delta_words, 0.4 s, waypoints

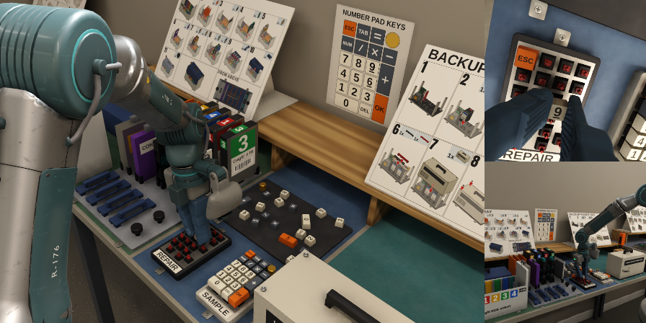R -82 656 690, 12 98 -12, 69 -17 -70, 14. Base. Camera 699, 0 57 82, 100 0 0

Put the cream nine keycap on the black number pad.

R down 1 tipaway 0 open 15 B500500500
